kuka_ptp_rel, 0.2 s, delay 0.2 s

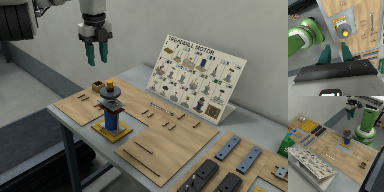R joints -65 81 78 141 -93 -104 24, 573 2 327, 1 0 -100, 99 -17 1, 36. Torso joints 522. Base. Camera 112 -620 686, 63 56 -55, 68 -73 3

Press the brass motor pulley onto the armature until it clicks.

PTP_REL {A1 0.03, A2 0.00, A3 -0.02, A4 0.18, A5 -0.06, A6 0.00, A7 -0.21}
